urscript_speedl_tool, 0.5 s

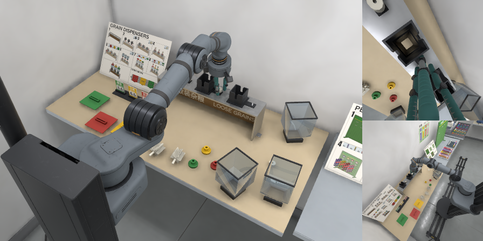R 173 976 1236, 9 97 23, 38 -24 89, 34. Base. Camera 1164, 0 69 72, 100 1 0

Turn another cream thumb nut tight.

speedl(in_tool([0.000, 0.000, 0.000, 0.00, 0.00, -1.68]), a=5)
rq_move(204)
set_base([0.000, 0.000, 0.000])
